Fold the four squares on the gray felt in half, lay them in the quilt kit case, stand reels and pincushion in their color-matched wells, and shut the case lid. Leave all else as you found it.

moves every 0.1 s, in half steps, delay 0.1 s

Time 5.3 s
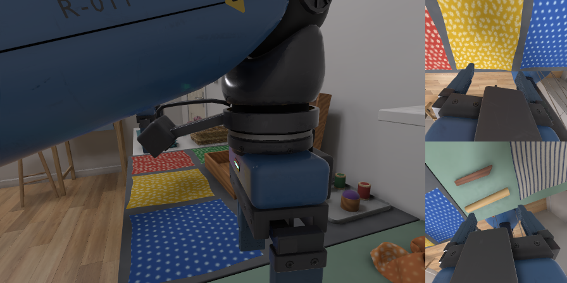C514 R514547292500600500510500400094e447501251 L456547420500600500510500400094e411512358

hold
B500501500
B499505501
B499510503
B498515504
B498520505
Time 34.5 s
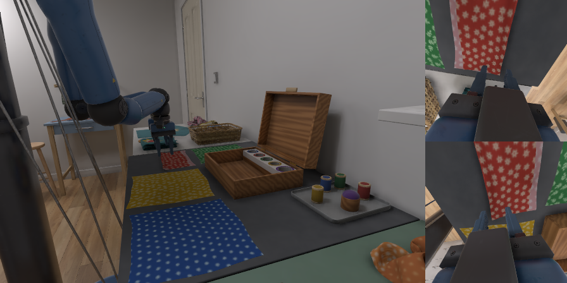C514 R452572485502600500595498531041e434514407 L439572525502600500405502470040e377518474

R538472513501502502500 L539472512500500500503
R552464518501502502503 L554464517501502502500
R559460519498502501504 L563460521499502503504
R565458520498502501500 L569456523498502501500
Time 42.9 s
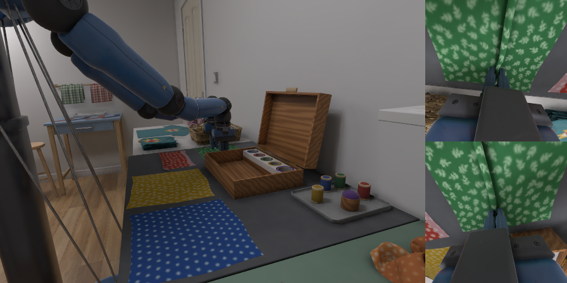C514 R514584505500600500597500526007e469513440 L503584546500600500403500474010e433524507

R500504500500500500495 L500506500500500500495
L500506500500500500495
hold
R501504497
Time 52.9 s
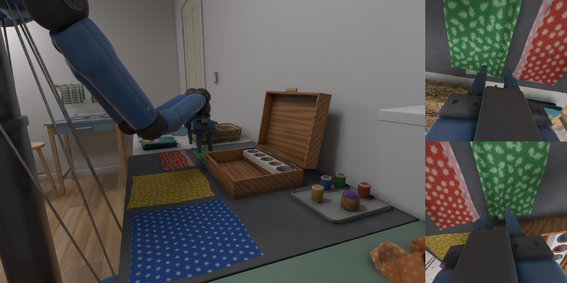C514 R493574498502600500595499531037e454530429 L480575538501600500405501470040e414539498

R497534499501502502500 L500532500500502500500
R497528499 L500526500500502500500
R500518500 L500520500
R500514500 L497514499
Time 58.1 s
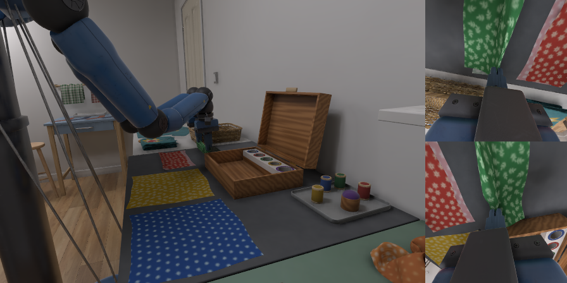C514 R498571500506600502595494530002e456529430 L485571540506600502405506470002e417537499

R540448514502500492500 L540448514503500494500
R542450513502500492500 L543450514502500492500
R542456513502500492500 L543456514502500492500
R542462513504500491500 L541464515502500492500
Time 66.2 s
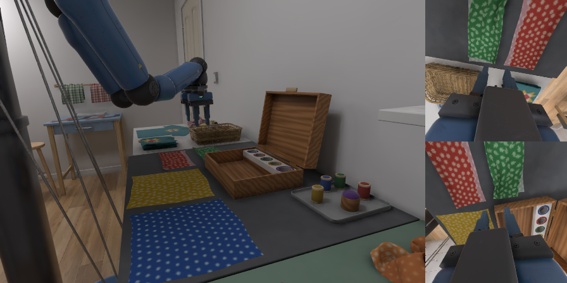C514 R491544492503600501595497530036e452503425 L478544532502600501405502470035e412510495

R473516405499502503500 L474514407499502503500
R471518401499502503500 L473516402
R469520402 L473518402498502501500
R472520403499502503503 L473520405
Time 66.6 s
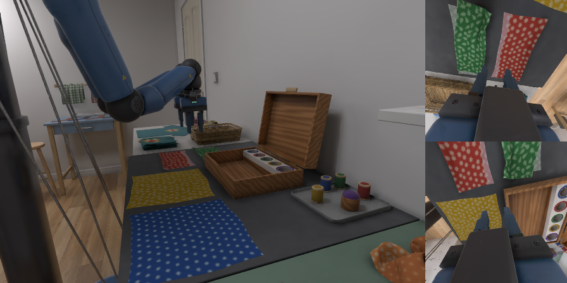C514 R485548471501600501596499529036e445512408 L472548511501600501404501471038e402515485

R473522409 L474522411498502501500
R474524416 L477522416
R477526423498500501500 L480524421
R480528429498502501500 L482528429498502501500
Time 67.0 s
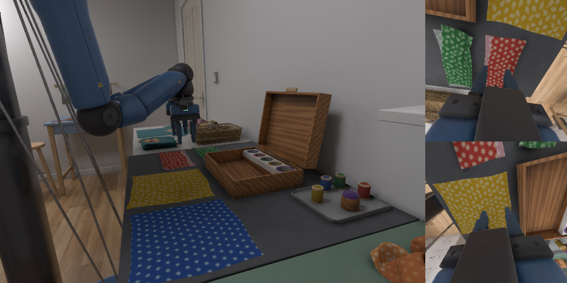C514 R478553451500600501596500528039e435518390 L467553492501600500404501472038e392518479

R482532432 L483534434
R483538434 L483538434
R483542434 L483542434
R481544435500502500500 L484544436
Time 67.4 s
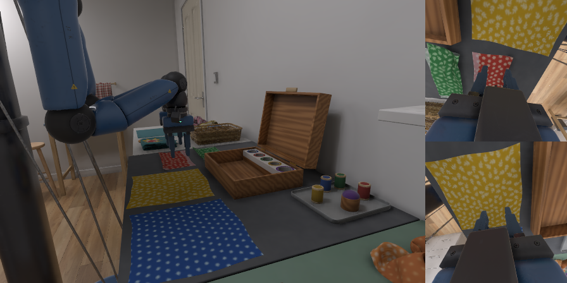C514 R474560436500600501596500527039e425519377 L463561477500600500404500473038e385518476

R483544438 L484544440500502500500
R485544442 L486542444
R486540448 L489540449
R488536456499502498500 L490536455
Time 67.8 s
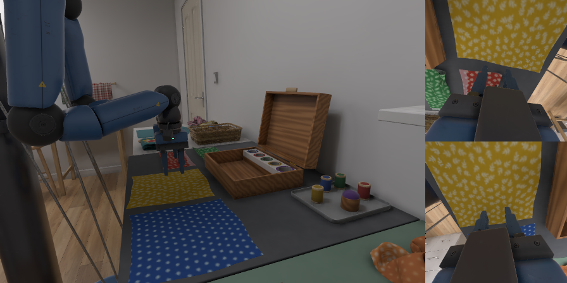C514 R470570422499600501596500526039e415517367 L459571463500600501403500474038e381519475

R490530462 L490530462
R492524470 L492522470
R494514482 L494514482497502499500
hold
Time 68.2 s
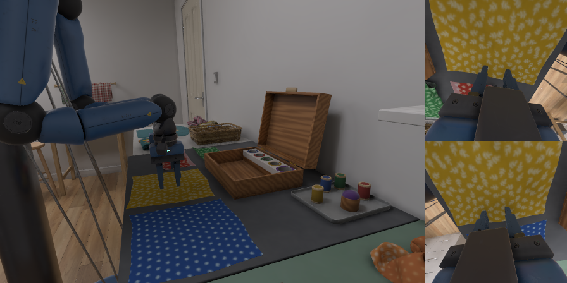C514 R468577415500600501597500526039e408515363 L457577456500600500403500474038e380519475

R500500500 L500500500500500500500
hold
hold
hold
R500510500 L500510500
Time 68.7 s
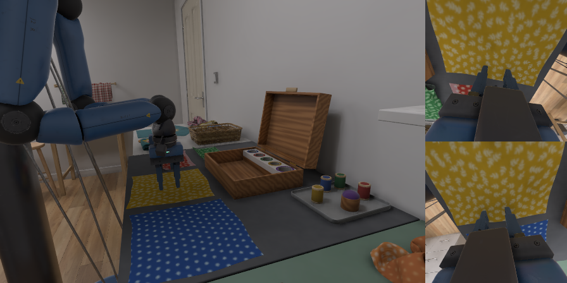C514 R468577414500600501597500526039e407515362 L457577455500600500403500474038e380519475

R500520500 L500520500
R500524500 L500524500
R500522500 L500522500
R500518500 L500518500
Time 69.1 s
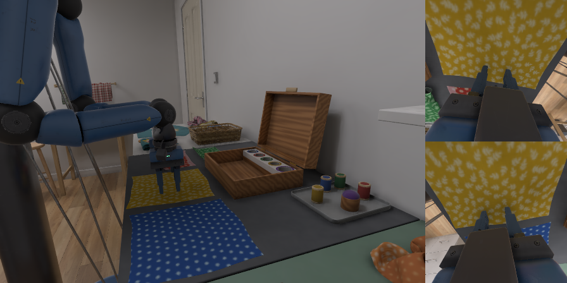C514 R468581414500600501597500526039e407515363 L457581455500600500403500474038e380519475

R500512500 L500512500
R500508500 L500508500
R500506500 L500506500
R500504500
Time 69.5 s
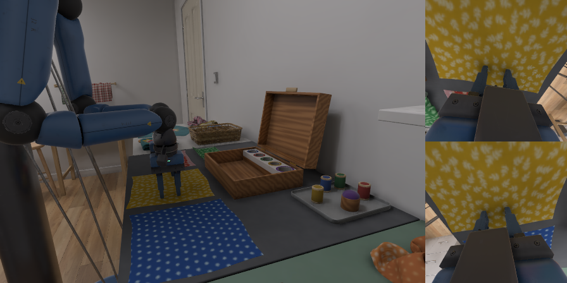C514 R468584414500600500597500526039e408515363 L457584455500600500403500474038e380519475

L500502500
R500502500500500500490 L500502500500500500493
R500502500500500500490
R500502500500500500490
hold
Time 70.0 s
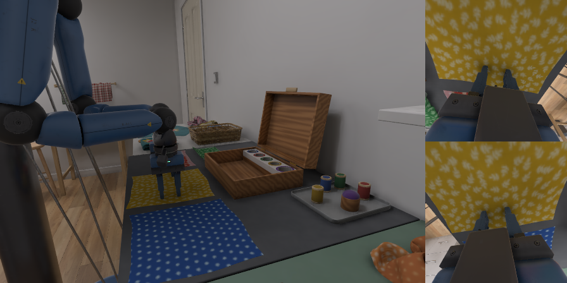C514 R468584414500600500597500526039e408515363 L457584455500600500403500474032e380519475

hold
hold
R500502500500500500494 L500502500500500500493
hold
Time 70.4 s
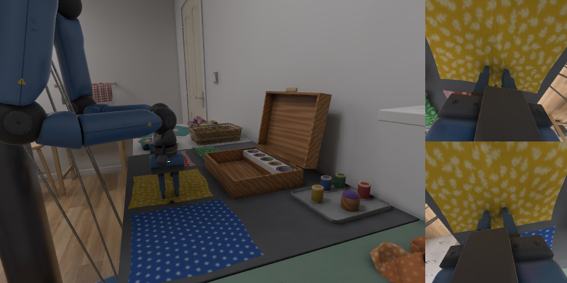C514 R468584414500600500597500526029e408515363 L457584455500600500403500474031e380519475

hold
hold
hold
hold
R500502500500500500493 L501502502500500500492
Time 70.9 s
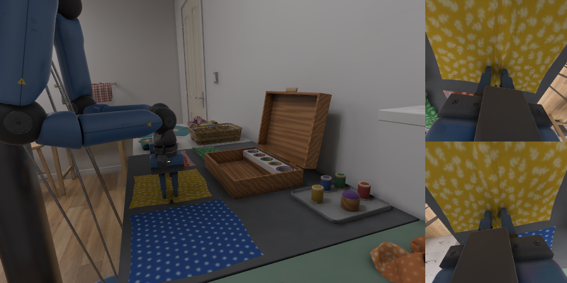C514 R468584414500600500597500526024e408515363 L457584455500600500403500474024e380519475

hold
hold
hold
hold
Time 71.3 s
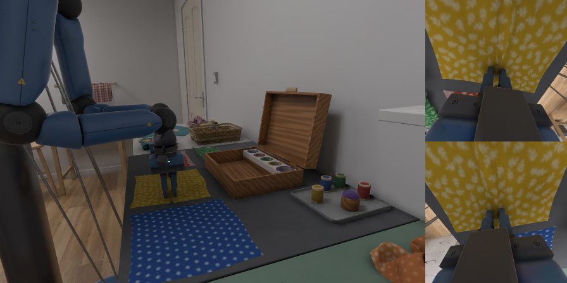C514 R468584414500600500597500526017e408515363 L457584455500600500403500474016e380519475

hold
R500502500500500500493 L500502500500500500494
hold
hold
hold
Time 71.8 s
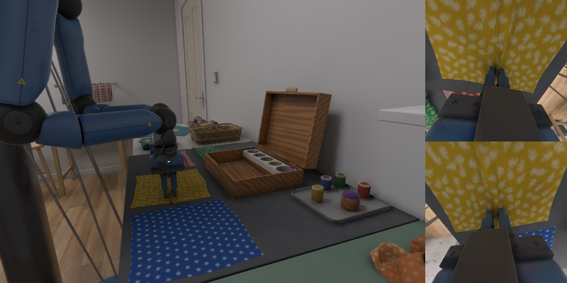C514 R468584414500600500597500526017e408515363 L457584455500600500403500474010e380519475

hold
hold
R500502500500500500495 L500502500500500500495
R500502500500500500495 L500502500500500500495
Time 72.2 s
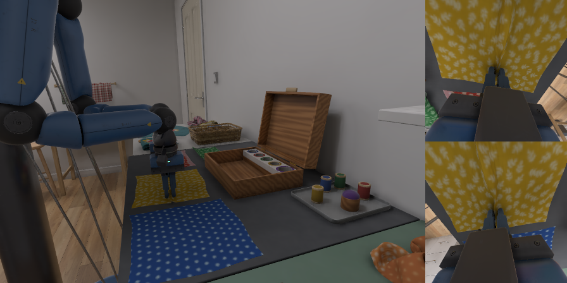C514 R468584415500600500597500526003e408515363 L457584455500600500403500474010e380519475

L500502500500500500495
hold
hold
hold
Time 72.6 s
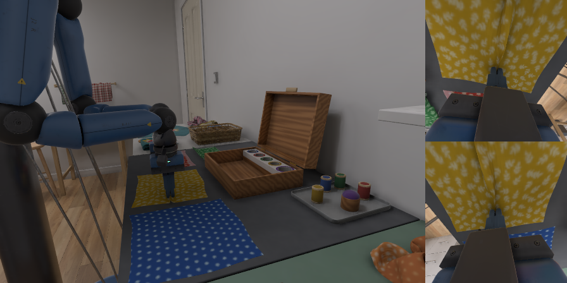C514 R468584415500600500597500526002e408515363 L457584455500600500403500474002e380519475

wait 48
R502492499 L503492501499500498500
R504482500502500499500 L505482501501500497500
R505472501502500496500 L506474503502500496500
R506468503501500495500 L505468501502500496500
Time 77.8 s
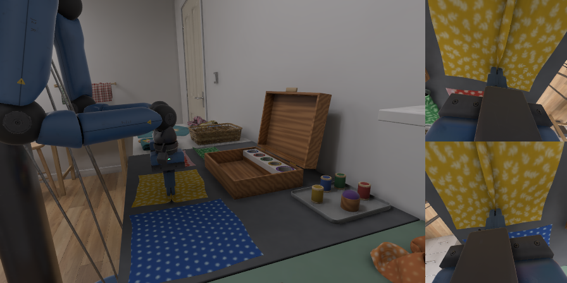C514 R469581415501600501597499526002e407515363 L458581456501600500403501474002e380519475

R508466502500498496500 L505466501500500496500
R508464502500498496500 L506464503501498495500
R511464503501500495500 L509464504502498496500
R512464505501500495500 L511464503502500496500
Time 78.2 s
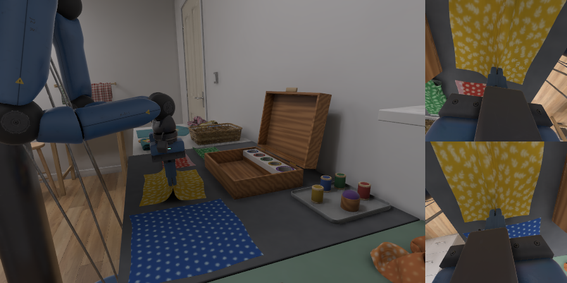C514 R471574415505600502596495526002e407515362 L459574456505600502404505473002e379519475

R516464504501498495500 L515462505501500495500
R520462507501498495500 L517462506501498495500
R527458510503498494500 L526458508502498492500
R531456510503498494500 L529456511502498492500
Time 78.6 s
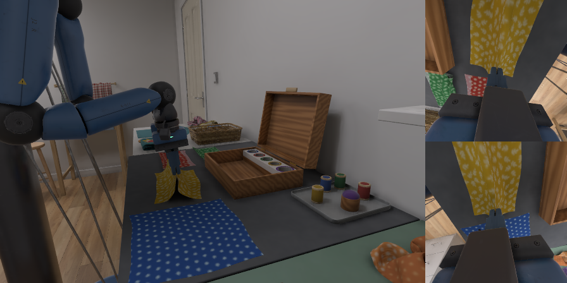C514 R475565417509600503596490527002e408515363 L463565457509600503404510473002e381519475

R534458510500498493500 L531458510501498495500
R538460513500498493500 L534460510501498495500
R538466513501498495500 L537466511503498494500
R539472512501498495500 L535474512503498494500
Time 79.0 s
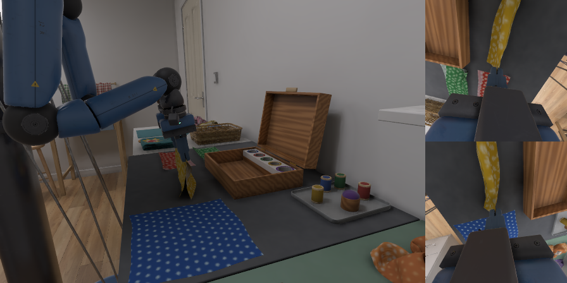C514 R483556419514599505595485529002e412517368 L470556460514599504405515472002e386518474

R539478512501498495500 L535480512501498495500
R539484512501500495500 L537484511501498495500
R542488513501500495500 L542486513
R543488514501500495500 L543488514501500495500
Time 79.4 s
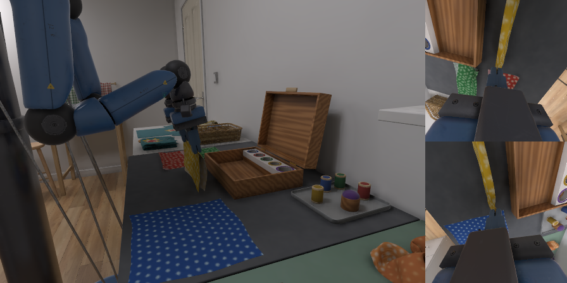C514 R491552422518598506594481529002e418518373 L478552462518598506406519471002e392518473

R543490514 L540488514
R538490513501498497500 L537490511501498497500
R528492509501498497500 L528494509501498497500
R517496506501500497500 L517496506
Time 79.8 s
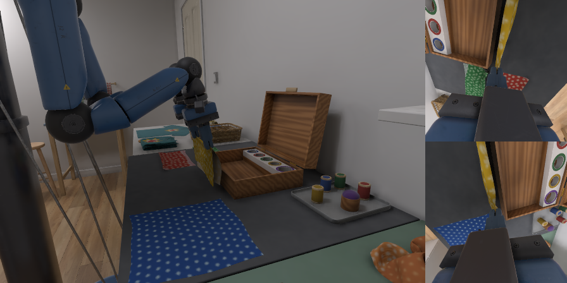C514 R500549425520598507593478530002e425519378 L487550465521598506407522470002e399516472

R505502501 L505500501
R497504499 L497504499
R492510498 L492510498
R489516497 L488516495
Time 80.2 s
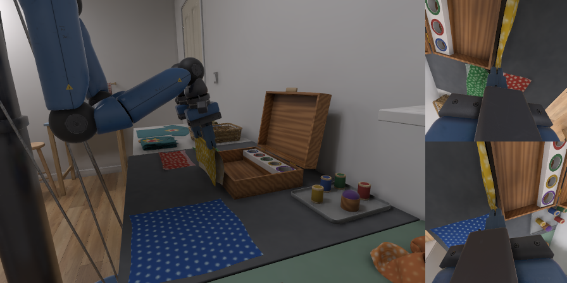C514 R501550425521597507593478530002e426519379 L488550465521597507407522470002e400516472

R486520496498500501500 L485520495
R485520495499500503500 L485522495498500501500
R484522496 L484522496499500503500
R483524494 L484522496
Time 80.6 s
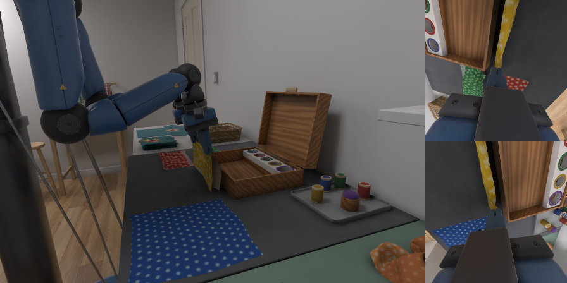C514 R499554424520598507593479530002e423519377 L485555464521598506407522470002e397517473

R480522493499500503500 L480522493499500503500
R477522492 L477524492
R472526491498500504500 L474526492498500504500
R472526491499500505500 L469526490499500505500
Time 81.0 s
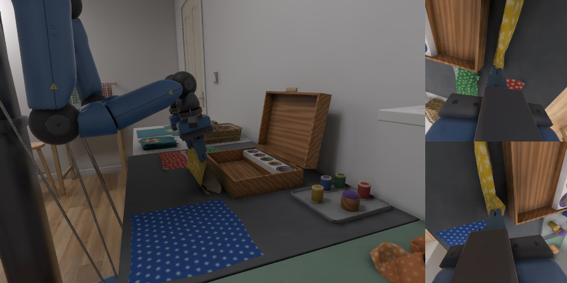C514 R494560423519598506593480530002e419518374 L481560463519598506407520470002e393517473

R471528489499500505500 L469526490499500505500
R471528489499500505500 L472528491499500505500
R472528491499500505500 L472530491499500505500
R473528493499500505500 L472528491499500505500
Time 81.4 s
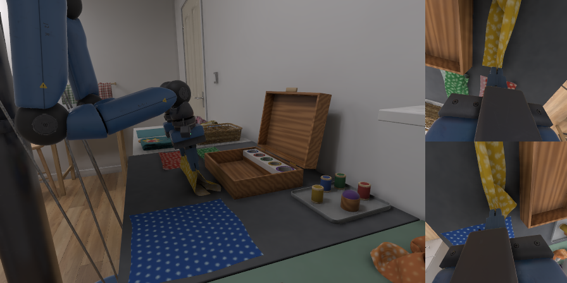C514 R487566420514599505594485530002e415517371 L474566461515599505406515470002e388518474

R472528491499500505500 L473528490499500505500
R473528490499500505500 L474528492499500505500
R474528492499500505500 L474528492497500506500
R477526492499500505500 L477526492497500506500
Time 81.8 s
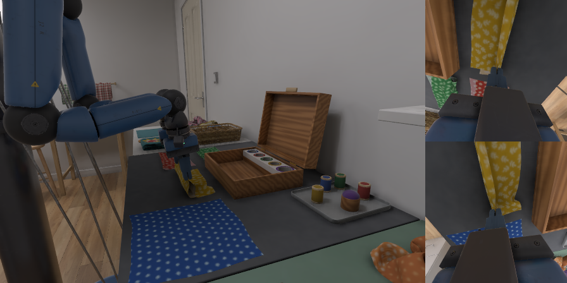C514 R481573418510599504595489530002e412517368 L468573459510599504405511469002e385518474

R478524494499500505500 L478524494498500504500
R478524494499500505500 L478524494498500504500
R480522493499500505500 L480522493499500505500
R482520492499500505500 L480520493499500505500
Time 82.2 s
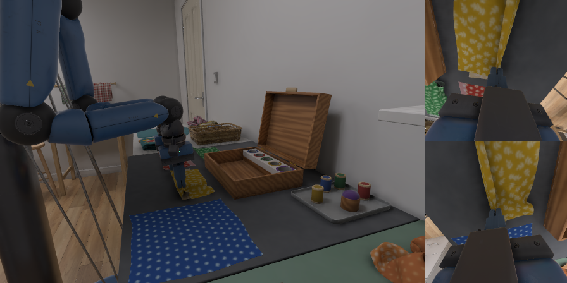C514 R476578417506600503595494530002e410516366 L463578458506600502405507469002e382519475

R485518495498500504500 L483518494
R488514495 L488514495499500503500
R492506498 L495506499
hold
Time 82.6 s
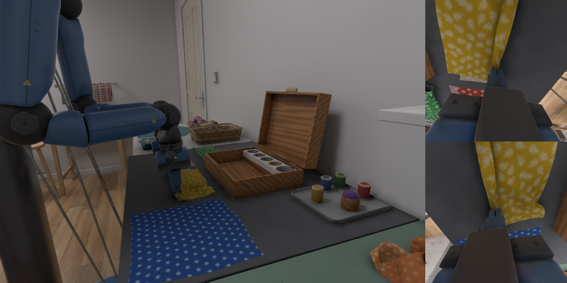C514 R473582416504600501595496530002e409516365 L460582456504600501405504469002e380519475

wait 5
R501498502
hold
hold
hold
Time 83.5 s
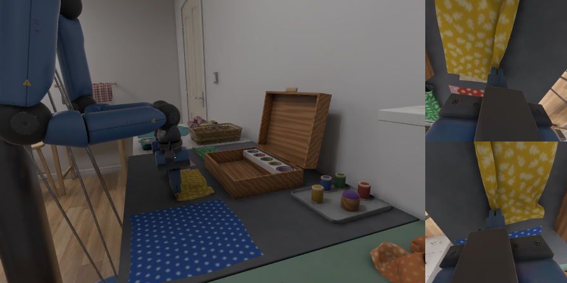C514 R473582416504600501595496530002e409516365 L460582456504600501405504469002e380519475

R500500500501500502513 L500500500500500500513
R500498500501500502521 L500500500500500500521
L500498500
R500496500500500500528 L500498500500500500528
L500496500
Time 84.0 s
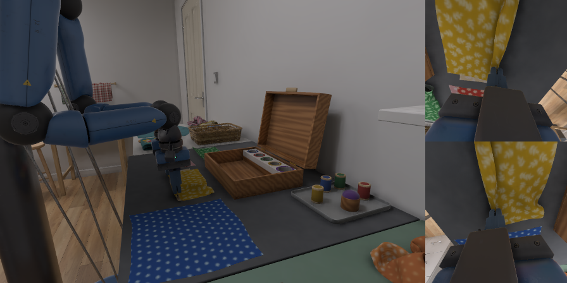C514 R473581416503600502595497530003e409516365 L460582456504600501405504469002e380519475

R500496500500500500515 L500494500500500500519
R500490500 L500490500
R500482500 L502482499
R502474499498500501500 L502474499499500503500
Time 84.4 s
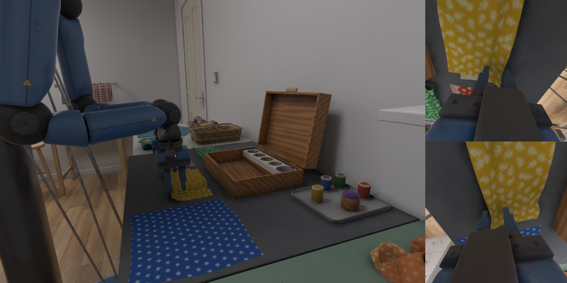C514 R473580416503600502595497530033e409516365 L460580456504600501405504469032e380519475

R503468501498500501504 L503468501499500503504
R503466501 L501466502
R503466501499500503500 L501466502
R501472502 L502472499
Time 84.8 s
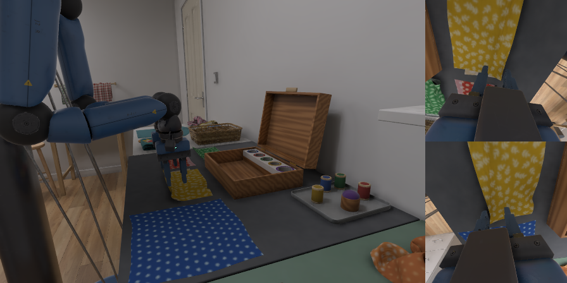C514 R474574416503600501595497530037e410516365 L461574457503600501405503469036e381519475

R500478500 L502480499499500503500
R500488500 L500488500
L500496500500500500503
hold
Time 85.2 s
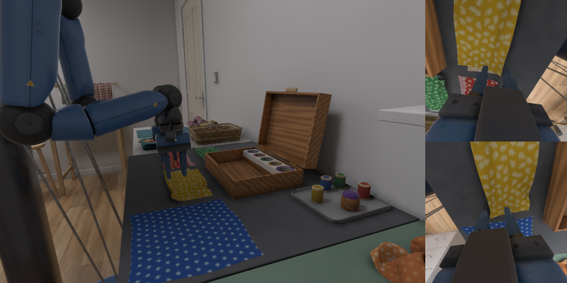C514 R474569416502600501595498530037e411516366 L461569457501600500405502469036e383519475

hold
hold
hold
hold
B499498496
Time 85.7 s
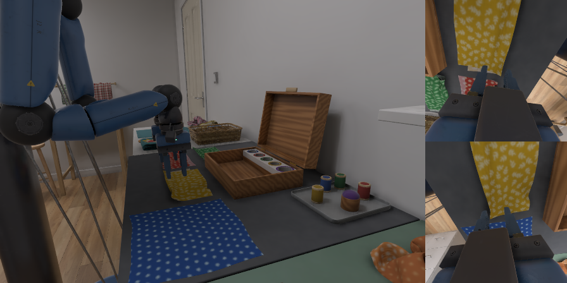C514 R474569416501600501595498530037e411516366 L461569456502600500405502469039e382519475

B496492483
B492483466
B489475452
B487470442
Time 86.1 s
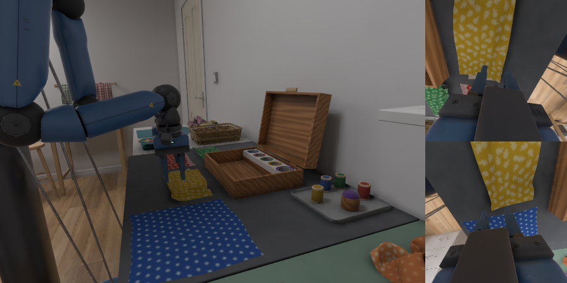C514 R474569406502600500597498524037e408516361 L463569447502600500403502476039e385519471

B485468436
B485469437
B487472443
B490478455
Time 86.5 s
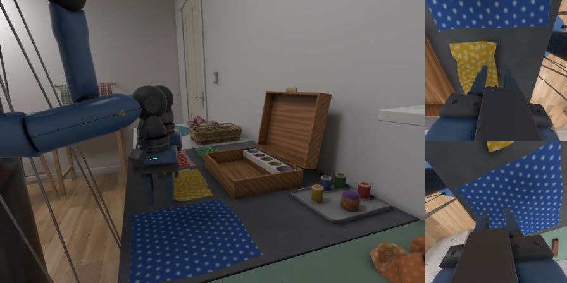C514 R470569372501600501600499505037e397516343 L468569414502600500400502495039e395519455

B494486470
L501500506 B498495487
hold
hold
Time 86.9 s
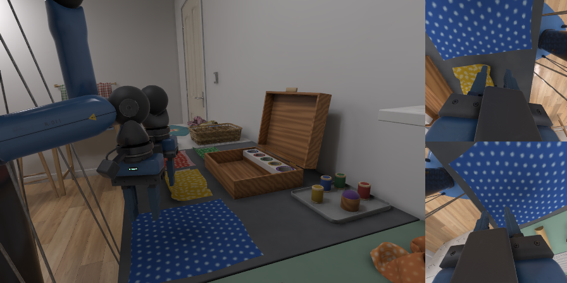C514 R466569360502600501600498497037e390516334 L467569402502600500400502503039e399519446

hold
hold
hold
R512502489500496500500 L505502488500496500500 B500500500
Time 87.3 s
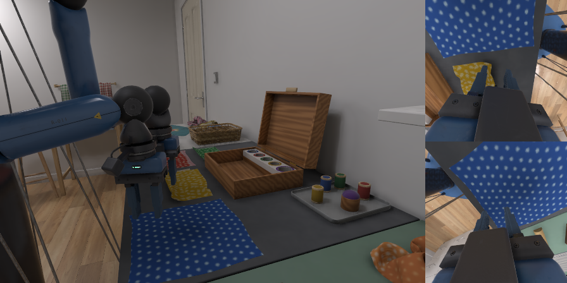C514 R466569361502600500600498497037e390516335 L468569404502600500400502503039e399519446

R528506484500490500500 L513506483500490500500
R541508483500486500500 L520508479500486500500
R546510480498482501500 L523510475499484503500
R550510475498480501500 L525510472499480503500
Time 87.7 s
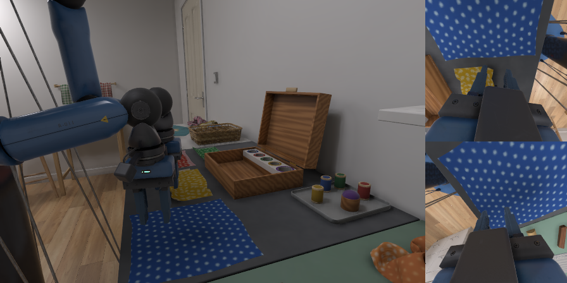C514 R473570358501600501600499505037e394517337 L470571399501600500400501494039e403518444

R552510470500480500500 L523510468500480500500
R550512471500482500500 L522510466500482500500
R547514473500482500500 L521510469500482500500
R544514477498484501500 L520512475500484500500
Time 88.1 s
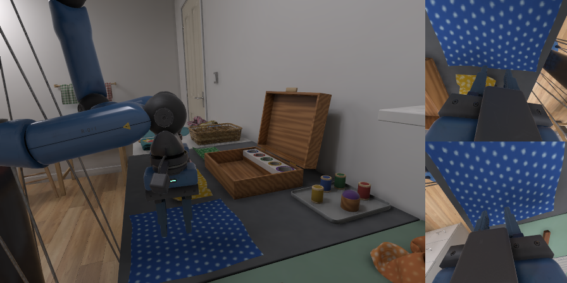C514 R484573351500600501598499520037e404518341 L476573392500600500402500480039e409517439

R539514480498486501500 L518514480500486500500
R527514487500490500500 L514514485500490500500
R517514493500494500500 L506516490500494500500
R507518496 L501520495500496500500
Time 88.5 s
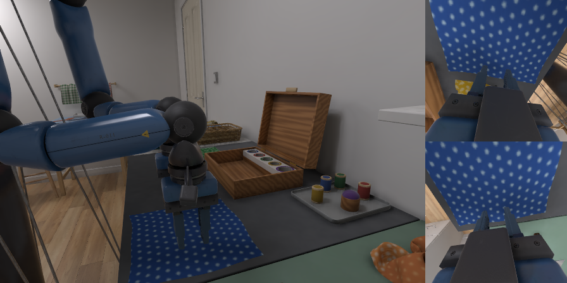C514 R492577348499600501596500530037e412519342 L479576388500600501404500471039e414516435

R502522499 L499522498
R500524500 L500522500
R500522500 L500522500
R500518500 L501518502
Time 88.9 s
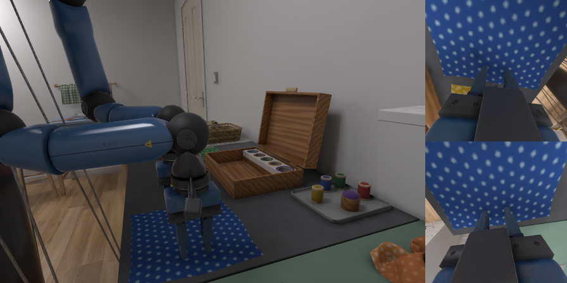C514 R492581347500600500595500530037e413519342 L479581388500600501405500469039e415515434

R500512500 L500512500
R500508500 L500508500
R500506500 L500506500
hold
